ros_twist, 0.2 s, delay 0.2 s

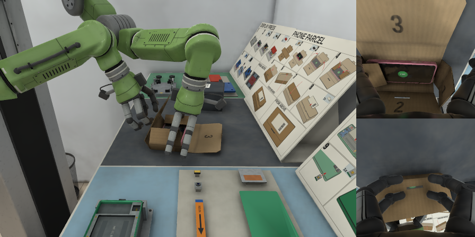R 350 9 867, 42 18 -89, -7 98 16, 43, tips 18 -29 130, 18 30 131, -18 29 131, -18 -29 131. L 448 -21 834, -21 1 -98, 1 -100 -1, 126, tips 19 101 127, 18 -103 129, -18 -101 129, -18 102 129. Base. Camera 549 -586 1160, -17 89 -42, 98 18 -2

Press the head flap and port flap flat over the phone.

right_twist: {linear: {x: 0.000, y: 0.000, z: 0.000}, angular: {x: 0.00, y: 0.00, z: 0.00}}
right_gripper: {position: 0.043}
right_thumb: {thumb_x: 0.000, thumb_y: 0.000, thumb_z: 0.000}
right_index: {index_x: 0.000, index_y: 0.000, index_z: 0.000}
right_middle: {middle_x: 0.000, middle_y: 0.000, middle_z: 0.000}
right_ring: {ring_x: 0.000, ring_y: 0.000, ring_z: 0.000}
left_twist: {linear: {x: 0.001, y: 0.003, z: 0.000}, angular: {x: 0.00, y: 0.00, z: 0.00}}
left_gripper: {position: 0.126}
left_thumb: {thumb_x: 0.000, thumb_y: 0.000, thumb_z: 0.000}
left_index: {index_x: 0.000, index_y: 0.000, index_z: 0.000}
left_middle: {middle_x: 0.000, middle_y: -0.007, middle_z: -0.001}
left_ring: {ring_x: 0.000, ring_y: 0.000, ring_z: 0.000}
cmd_vel: {linear: {x: 0.000, y: 0.000}, angular: {z: 0.00}}
